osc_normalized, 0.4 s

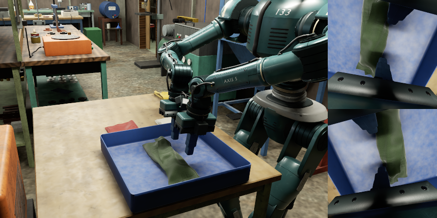R 448 -19 67, 11 8 -99, 99 -5 11, 0. L 455 85 66, 11 -9 -99, -99 8 -11, 0. Base. Camera 891 757 518, -43 -83 -37, -89 45 2

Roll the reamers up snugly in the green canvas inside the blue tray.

[0.036, -0.006, 0.012, -0.022, 0.029, -0.001, 0.23, 0.040, 0.035, 0.007, 0.014, 0.028, -0.001, 0.27, 0.000, 0.000, 0.000]
